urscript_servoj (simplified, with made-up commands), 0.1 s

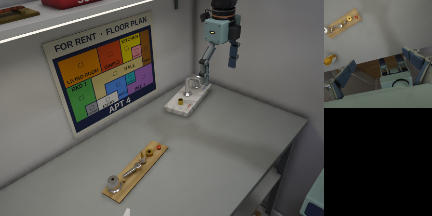R joints -12 7 0 89 0 85 12, 448 91 368, 0 0 -100, 0 -100 0, 138. Torso joints 408. Base. Camera 47 713 757, 61 -55 -57, -70 -71 -6
servoj([-0.2168, 0.1174, -0.0038, 1.5451, 0.0007, 1.4791, 0.2129])
rq_move(0)
set_torso([0.408])
set_base([0.000, 0.000, 0.0000])

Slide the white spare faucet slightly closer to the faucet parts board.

servoj([-0.2189, 0.1296, -0.0028, 1.5433, 0.0003, 1.4691, 0.2204])
